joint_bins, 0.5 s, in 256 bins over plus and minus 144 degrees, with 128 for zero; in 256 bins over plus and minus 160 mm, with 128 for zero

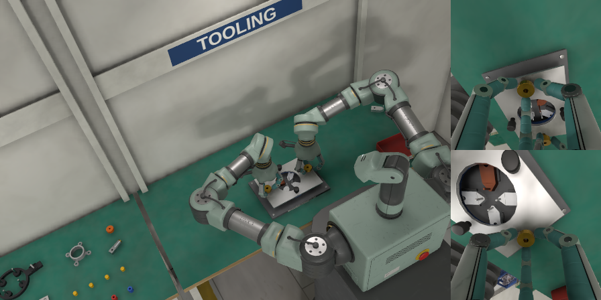R joints 104 15 -110 100 -104 85 -50, 468 -24 63, -1 0 -100, 27 -96 0, 34, tips 0 -25 146, 22 12 147, -21 13 147. L joints 90 36 -91 108 -125 108 51, 470 152 63, -1 0 -100, 98 22 -1, 33, tips 0 25 146, 22 -12 147, -21 -12 146. Torso joints 283. Base. Camera -482 547 1535, 62 -18 -76, -45 -88 -16

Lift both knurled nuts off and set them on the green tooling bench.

124 129 134 128 122 134 183 61 128 128 128 128 128 128 127 127 128 133 128 121 128 134 120 74 60 128 128 128 128 128 128 128 128 128 128 128 128 128
